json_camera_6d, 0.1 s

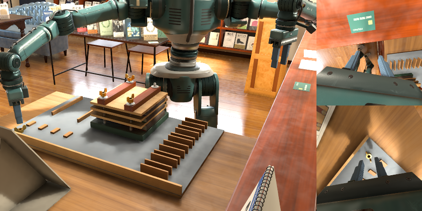R -498 45 1167, -1 91 42, -47 -37 80, 32. L 433 -153 1171, -2 91 42, -74 27 -61, 54. Base. Camera 603, 2 -91 -42
{"right": {"position": [-0.498, 0.045, 1.167], "rotation": [-0.884, 0.186, -0.430, -0.468, -0.373, 0.801], "gripper": 0.032}, "left": {"position": [0.433, -0.153, 1.171], "rotation": [0.669, 0.320, -0.671, -0.743, 0.268, -0.613], "gripper": 0.054}, "base": [0.000, 0.000, 0.000]}

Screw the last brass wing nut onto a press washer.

{"right": {"position": [-0.498, 0.051, 1.169], "rotation": [-0.884, 0.185, -0.430, -0.468, -0.373, 0.801], "gripper": 0.032}, "left": {"position": [0.433, -0.153, 1.171], "rotation": [0.669, 0.319, -0.671, -0.743, 0.268, -0.613], "gripper": 0.054}, "base": [0.000, 0.000, 0.000]}
